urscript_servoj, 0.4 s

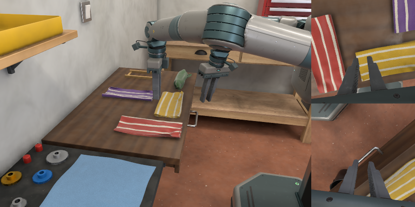R joints 95 13 -96 118 -96 90 -23, 488 14 850, 16 -7 -98, 77 63 8, 23. L joints 109 25 -113 83 111 -75 52, 685 134 902, 0 -5 -100, -1 -100 5, 20. Torso joints 594. Base. Camera 492 1058 1333, 19 -88 -45, -98 -21 1
servoj([1.6579, 0.2185, -1.6727, 2.0523, -1.6786, 1.5699, -0.4081]) # right
rq_move(208) # right
servoj([1.8945, 0.4339, -1.9745, 1.4509, 1.9291, -1.3114, 0.9083]) # left
rq_move(214) # left
set_torso([0.594])
set_base([0.000, 0.000, 0.0000])

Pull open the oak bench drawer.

servoj([1.6344, 0.1985, -1.7320, 2.0632, -1.7623, 1.5889, -0.0754]) # right
servoj([1.8957, 0.5075, -1.9683, 1.5253, 1.9190, -1.2835, 0.9102]) # left
rq_move(210) # left
